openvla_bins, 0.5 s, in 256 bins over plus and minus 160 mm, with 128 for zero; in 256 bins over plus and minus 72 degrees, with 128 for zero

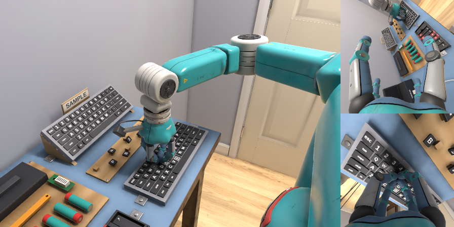R -31 111 662, -1 82 58, 45 -51 73, 4, tips 0 -8 121, 10 0 122, 0 9 122, -9 0 122. L -218 119 241, 11 -5 99, 89 46 -8, 126, tips 0 73 123, 73 0 123, 0 -73 123, -73 0 123. Base. Camera 501, 2 -82 -58

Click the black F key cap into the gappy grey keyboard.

91 101 122 128 128 128 36 128 121 131 136 128 131 128 136 131 119 128 131 128 128 128 128 128 128 255 128 128 128 128 128 128 128 128 128 128 128 128 128 128 128
